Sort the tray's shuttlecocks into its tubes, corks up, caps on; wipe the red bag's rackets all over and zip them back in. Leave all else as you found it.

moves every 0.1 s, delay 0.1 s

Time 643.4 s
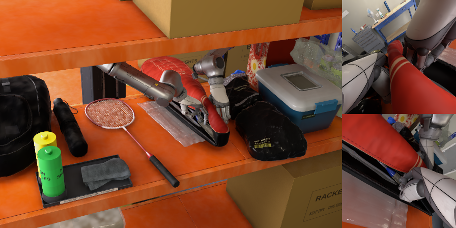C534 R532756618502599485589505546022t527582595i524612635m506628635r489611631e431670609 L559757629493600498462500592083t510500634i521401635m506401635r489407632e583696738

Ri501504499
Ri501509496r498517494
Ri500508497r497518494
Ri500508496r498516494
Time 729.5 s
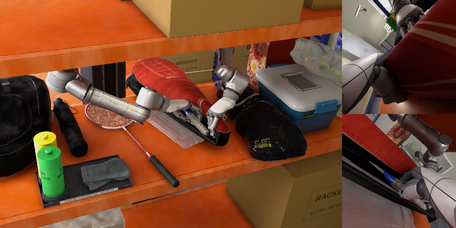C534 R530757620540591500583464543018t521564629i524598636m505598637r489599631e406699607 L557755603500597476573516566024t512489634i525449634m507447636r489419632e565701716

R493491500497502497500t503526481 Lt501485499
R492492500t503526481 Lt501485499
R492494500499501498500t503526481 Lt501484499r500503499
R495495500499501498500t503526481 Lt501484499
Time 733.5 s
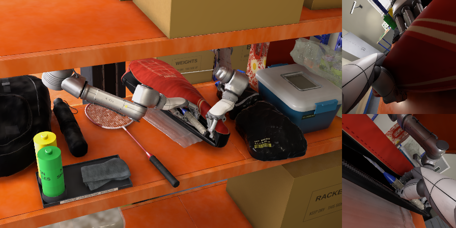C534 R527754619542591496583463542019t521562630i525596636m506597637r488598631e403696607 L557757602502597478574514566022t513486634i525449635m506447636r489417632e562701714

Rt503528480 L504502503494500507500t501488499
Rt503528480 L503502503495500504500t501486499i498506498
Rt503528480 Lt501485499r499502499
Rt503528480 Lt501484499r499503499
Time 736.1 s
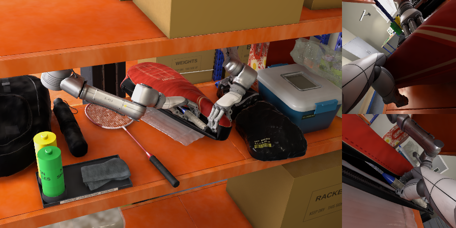C534 R527752619544590496582461542019t521563629i525597636m506598636r489601631e402697607 L561749605496596474573521565080t511497634i523399635m506401635r490398631e568699719

Rt503527481r500493500 L497475503498495503500e507492506
Rt503527481 L493477508499490503500i503491499m502488500e516490519
Rt503527481 L490482516500485503500i502491499m500503501
Rt503527481r499491501 L487487524501482503500t501490501i499503501m498499500r499499500
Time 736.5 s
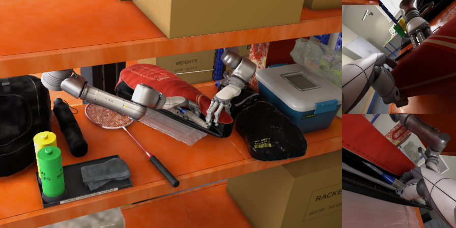C534 R527753619544590497582462543019t521563629i527597636m508600636r490604631e402697607 L559741606496597474570521568092t511499633i527395635m508385634r488407632e571694722

Rt503526481r498491501 L482490528502480503500t502470499i497517502m498505500r501492499
Rt503526481 L479492530503480503500t504452494i497528501m499510501r502494499
Rt503527481 L477495529503480503500t504451490i498527499m499513501r502506500
Rt503527481 L476496529504480504500t503460488i498525496m500516501r501507501
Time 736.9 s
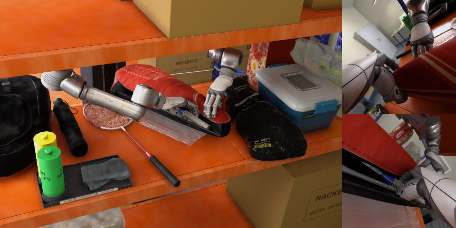C534 R526754620543590497581463544019t521563629i527596636m509600636r490603631e402698607 L554737616500597477549520585068t513484634i525407637m507392635r488395631e581685735

Rt503528481 L476495529504481504500t502473491i498522495m500515499r500506501
Rt503528480 L476496530504481503500t501484495i499515496m500513499r500505501
Rt503528480 L476495530504480503500t499494499i500508498m500507499r500504501
Rt503528480 L475494530504479504500t499500501i500504500m500504500r499503501
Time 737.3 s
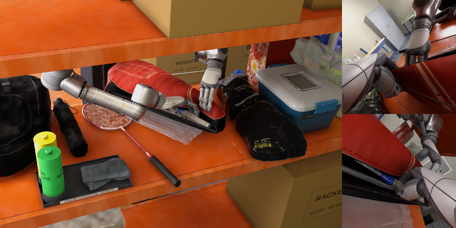C534 R526754621543590497581463545019t521562629i529595636m510600636r490605630e402697607 L547736628502598483524516596028t517461631i524425634m507408635r490391631e585684743

Rt503528480 L475494529504480503500t499501501i500502500m500503500r499503501
Rt503528480 L476494529505480503500t499500500i500502500m499503500r499503501
Rt503528480r498491502 L477494530505479503500t500498500i500503500
Rt503529480 L477494530505479503500t500497500i500504500r498499500e497492493
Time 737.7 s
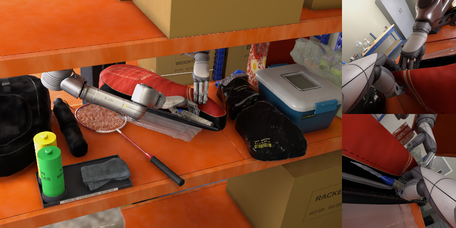C534 R526753621543590497581463546020t521562630i530595636m512601636r491606630e402697607 L538734639503599489496511599042t515471634i525420635m507405636r490386630e586686744

Rt503529480 L477495530505480503500t500497499m499507499r498500500
Rt503530479r498492501 L479496530505480502500
Rt504531478 L481499528505481502500i499504499r500499500
Rt504532478r499493501 L484499525505483502500t498514501i500492500m499513500r500523503
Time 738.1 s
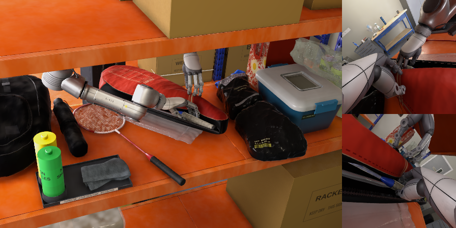C534 R526754620542591497582464545021t520559631i529593636m510600636r489604631e403697607 L530732651501600495469505595041t515470634i525422636m507403635r489384630e585683742

Rt504532478r500493500 L489498517504489501500t497518501i500485500m500503501r500522503
Rt504532478m499485498r501493500 L495498508502495500500t497518500i500481499m500497500r500516501
Rt504532478i497476497 L498499503t498514500i500483499m500490500r500501499
Rt504532478r501492500 Lt498511500i500484499m500489500r500495499
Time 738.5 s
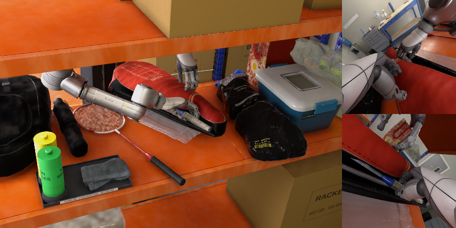C534 R526754619543590496583463542020t520559631i527593636m507598636r488601631e402697607 L526731658500600499453501589059t513486634i525410635m506412636r489405632e583681738

Rt504533478 Lt499507500i500489499
Rt504533478 Li500493499
Rt504533478 Li500498500
Rt504533478 Li500500501
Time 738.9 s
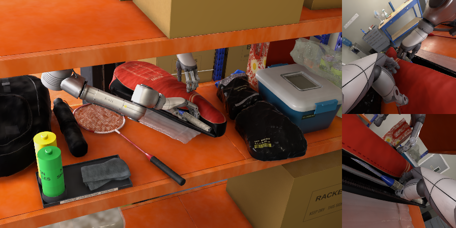C534 R527754619543590496583463542020t520559631i527593636m507598636r488600631e402697607 L526731658500600500453500588082t511496634i525394634m506401636r489400631e583681738

Rt504533478 Li500502501
Rt504534478 Li500503501
Rt504534478 Li500504500
Rt504534477m499485497 Li500505500
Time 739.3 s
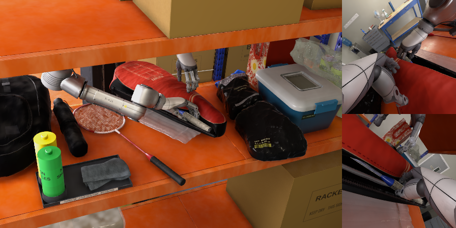C534 R527754619543590496583463542020t520559631i527593636m507598636r488600631e402697607 L526731658501600500453500588082t511497634i525395635m506401636r489400631e583681738

Rt504534477 Li500505500
Rt504534477 L497503503500498500500t499505500i500499501m500495500r500495500
Rt504534477 L491509506500495500500t499508500i500494501m500492500r500492500
Rt504534477 L488514507500493500500i500493500
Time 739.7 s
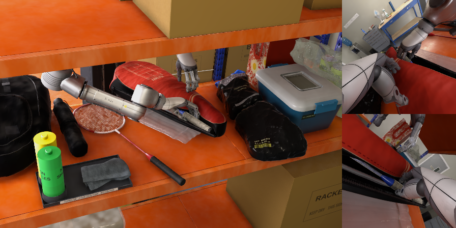C534 R527754619543590496583462542020t520559632i527593636m507598636r488600631e402697607 L525732658501600500452500588083t511498634i525398635m506400636r489399632e583681737

Rt504534477 L490516505500494500500
Rt504534477 L493517504i501500500
Rt504534477 L496516503501499501500i502503501
Rt504534477 L498516503i502506502
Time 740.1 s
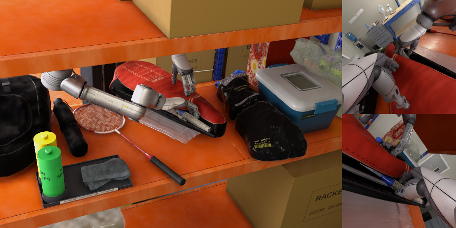C534 R527754619543590496583462542020t520559632i527593636m507598636r488600631e402697607 L522738660501600499445501584098t510505634i523387634m506393636r489392631e580686733

Rt504534477r501492500 L499517502i503508502e499509499
Rt504534477 L498517502t500499500i502502501r500501500
Rt504534477 L498517501t500484502i501508502m500505500
Rt504534477 L499519502t501469501i501516504m500509500
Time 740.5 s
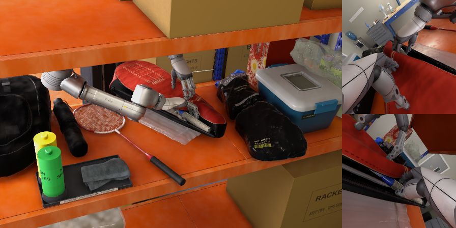C534 R526754619543590496582462542020t520559632i527593636m507598636r488600631e402697607 L521744660501600499444501583099t510504634i523386634m506393636r489393631e580689733

Rt504534477 L499518501t501464499i501522505m500511500r500501500
Rt504534477r501492501 L499518502t500477498i502519505r500503500
Rt504534477 L498519502t501482494i502523501m500519498r500506500
Rt504534477 L498517502t499495497i503523499m500516499r500509500
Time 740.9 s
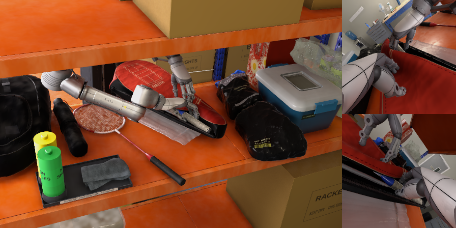C534 R526754619543590496582462543020t520559632i527593636m507597636r488599631e402698607 L522750660501600499444502583057t515472635i522394636m506403636r489394631e580694733

Rt504534477r501493500 L498512503502501501500t498503499i503518499m500510500r500511500
Rt504534477 Lt497509501m500503500r500513500
Rt504534477 Lt498508501i502509499m500503500r500514500
Rt504534477 Lt498507501i502508500m500502500r499514500
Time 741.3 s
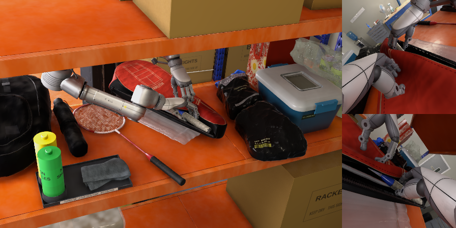C534 R526755619543590496582463543020t520559632i527593636m508597636r488599631e402697607 L522752659502600498444503583040t516468632i523406636m506418635r489403631e580697733

Rt504534477 Lt498506501i502507500r499514500
Rt504534477 L497508502t499506501
Rt504534477 L497509501t499506501i502506500r500501500
R500496499t504534477 L497511501r501500500
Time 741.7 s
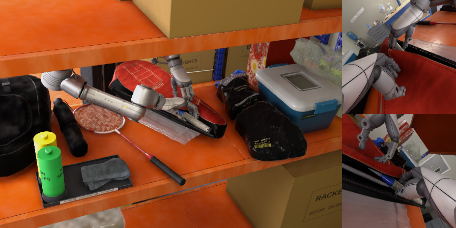C534 R526755619543590496582463543020t520559632i527593636m508597636r488599631e402697607 L522752659502600498444503583043t515473633i523407635m506420635r488417631e580697733

R499496499t504534477 L497512501t499505501
R498496498500503500500t504534477 L497512500
R497496497t504534478 L497512500
R496495497501503500500t504534478 L497513500r500499501
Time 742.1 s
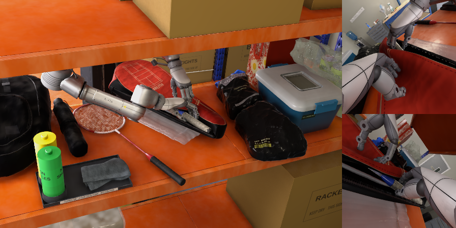C534 R526755619543590496582463543020t520559632i527593636m508597636r488599631e402697607 L522754659502600498444503583045t515475633i523407635m506420635r489418631e579698733

R495495496501503500500t504534478 L497513499
R494495496500503499500t504534477 L497513499
R494495495500503499500t504533478 Lr500499500
R494496495t504533478 Lr500499500
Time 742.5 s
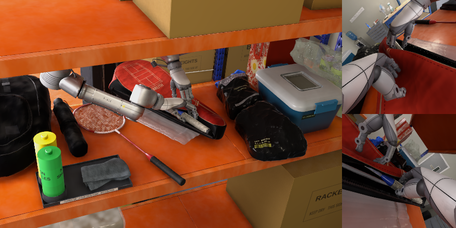C534 R525754619543590495583463541020t520560631i527594636m508598636r488600631e400697608 L521755658502600498444503583045t514476634i523409634m506420635r489419631e578699732

R496497496500503500500t504533477
Rt504533477
R500498499t504533477
Rt504533477
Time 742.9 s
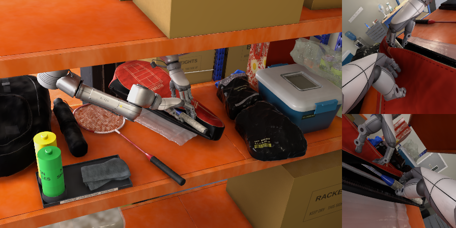C534 R523754618543590495584462540020t520560631i527594636m508598636r488600631e399696608 L520756657502600498445502583045t514476633i524409635m506420635r489418631e578699732

Rt504533478
Rt504533478
Rt504533477
Rt504533477 L499509503
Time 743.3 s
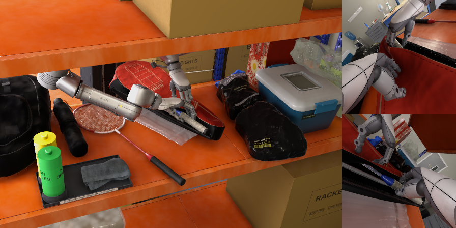C534 R523754618543590495584462540020t520560631i527594636m508598636r488600631e398696608 L521756657501600499445502583045t514476633i524409635m506420635r489418631e578699732

Rt504533477 L500513503
Rt504533478 L500515503e500506501
Rt504533478 L501516502r500498501
R500498502t504533478 L501516502r500498501
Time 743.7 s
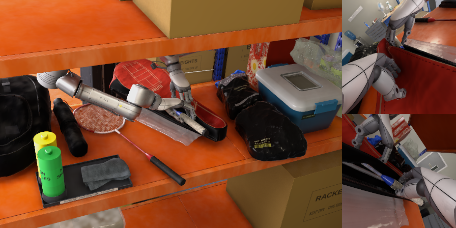C534 R523754617542590494584463539020t520560631i527594636m507598636r488600631e398696608 L521758658501600499444502583046t514479634i523411635m506421635r489422630e578700732

R499498502501501499500t504533478 L502514501r500497502
R497497501501502499500t504533478r501492500 L502513501501500501500r500497502
R495497501t504533478 L503512502501499501500r500497502
R495496500500501498500t504533478 L503511503501498501500
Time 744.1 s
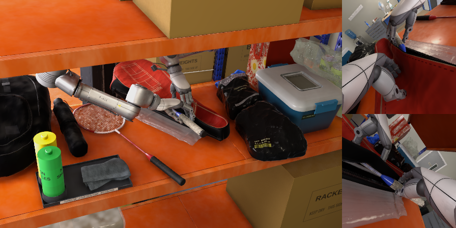C534 R521754616542591493585464537020t520560631i527593636m507598636r488599631e398695608 L522760658501600499443501582047t513481634i523413634m506421635r489424630e578701732

R496496500501502498500t504533478r501492501 L504511503501498501500i502499501
R496496500501502498500t504533478
R496496500t504533478 L503511502
R496496499501501498500t504533478
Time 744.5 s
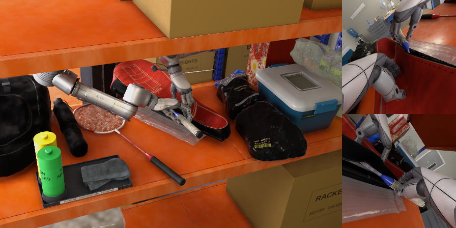C534 R519754615541591492586464536020t520560631i526594636m507597636r488598631e396694608 L522760658501600499441502581047t513481634i523414635m506421635r489424630e578701732

R495493499501502498500t504533478
R496493499t504533478i497475497
R498495500501501497500t504533478
R500497501502500497500t504533478
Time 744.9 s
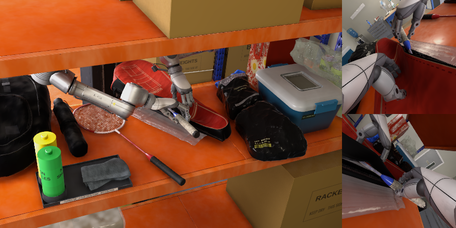C534 R517753614542590491587464534019t520560631i526594636m506597636r488598631e393692609 L523760658501600499441502581047t514480634i523413635m506420635r489424630e578701733

Rt504533478
Rt504533478
Rt504533478
Rt504533478
Rt504533478
Rt504533478
Rt504533478
Rt504533478
Rt504533478
Rt504533478
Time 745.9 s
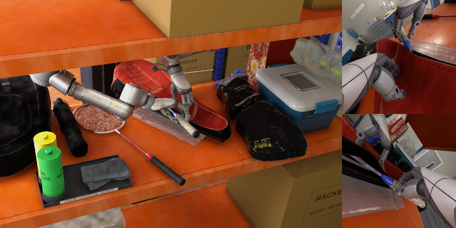C534 R517753614543590491586462534019t520560631i526594636m506597636r488598631e392694609 L523760658501600499441502581047t514480634i523413635m506420635r489423630e578701733

Rt504533478
Rt504533478
Rt504533478
Rt504533478
Rt504533478
Rt504533478
Rt504533478
R501498501501501498500t504533478
R500498501501502499500t504533478 L502510502
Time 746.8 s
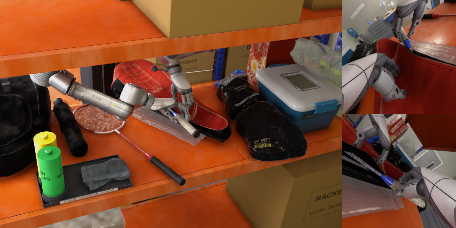C534 R517753614543590492586462534020t520560631i526594636m506597636r488598631e392694609 L523760658501600499441501581047t514480634i523413635m506420635r489423630e578701733

R499498500501503499500t504533478 L504510501501502502500
R499497499500504500500t504533478 L506510501501504502500
R498497499500506500500t504533478 L508510500501505501500
R497496500500507500500t504533478 L509509500500506501500
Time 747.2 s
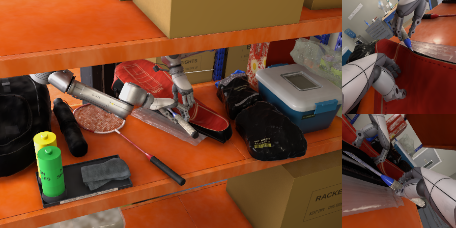C534 R516753613542590489588463530020t520560631i526594636m507597636r488598632e392692609 L524760657501600500444501583046t514479634i523413635m506420635r489424630e579701734

R496497500500508501500t504533478r501493500 L509509499500507501500
R495496499500509501500t504533478 L510509499501508501500
R494496499500510501500t504533478 L512510499501508501500
R494496499500510501500t504533478 L512510499501508501500r499496501
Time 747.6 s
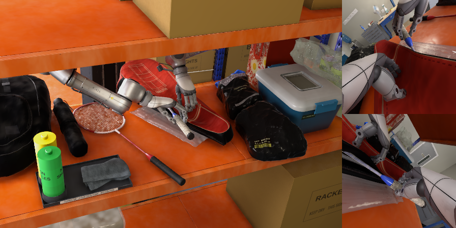C534 R514752612538591483592466520020t520560631i526594636m507597636r488598631e393682609 L527760656501600500452501588046t514479634i523413635m506421635r489425630e581700737

R495495500500510501500t504533478e517465503 L512510499501508501500
R494495500500509502500t504533478e517465503 L512509498500508501500e507498510
R495495500500509502500t504533478e514472504 L512510499500508501500e505498510
R494496500500509502500t504534478e513480504 L511510499501508501500e505501509
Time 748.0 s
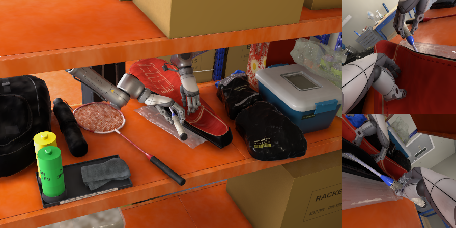C534 R511751611532592478595469508020t520560631i526594636m507597636r488598631e399667610 L531760654501600499462502592046t514479634i523413635m506421635r489425630e584697741

R495496501500508501500t504534477e508485503 L509510499501507501500
R496496501500507500500t504534477i497476497e505491502 L508509500501505501500
R497497501500505500500t504534477e503496501 L507510501501504501500
R498497502500503500500t504534477r500493500e502500501 L505510501501503501500
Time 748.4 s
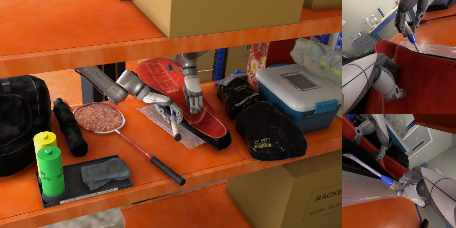C534 R509751611527593474596471498020t520559632i526593636m507597636r488598631e403659611 L534760653501600499470501595046t514479634i523413635m506421635r489425630e586696744

R499497502500502500500t504534477e500502500
Rt505534477e500503500 L503510502
Rt505534477r501493500 L502510502502501501500
Rt505534477
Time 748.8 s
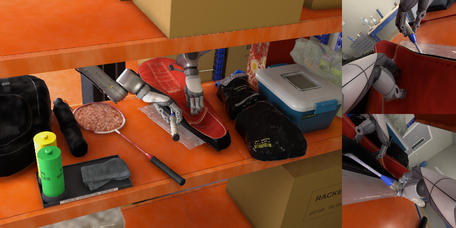C534 R508751611526593474596472497020t520559632i526593636m507597636r488598631e403658611 L535760653501600499471502596046t514479634i523413635m506421635r489425630e586695745

Rt505534477
Rt505534477
Rt505535477
Rt505535476
R502498501t505535476
Rt505535476
Rt505535476
Rt505535476
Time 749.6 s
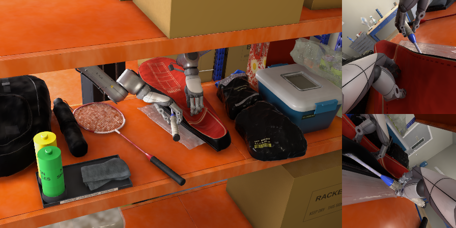C534 R509751611526593474596472497020t520559632i526593636m507597636r488598631e403658611 L535760653501600499472501596046t514479634i523413635m506421635r489425630e586695744

Rt505535476
Rt505535476e498506499
Rt505535476e493514498
R500497502t505535476e487523497
Rt505535476e482528496
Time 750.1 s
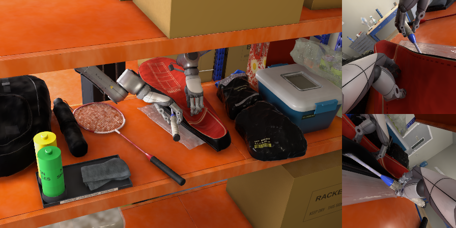C534 R509751611526593474596473497020t520559632i526593636m507597636r488598631e402660611 L535760653501600499472501596046t514479634i523413635m506421635r489425630e586695744

Rt505535476e484528497
Rt505535476e484528497
Rt505535476e485530498
Rt505535476e486529499
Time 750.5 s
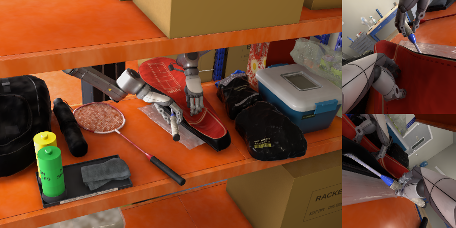C534 R509751611525593474596473497020t520559632i526593636m507597636r488598631e395670610 L535760653501600499472501596046t514479634i523413635m506421635r489425630e586695744

Rt505535476e488529500
Rt505535476e489531501
Rt505535476e490527501 L502510503
Rt505535476
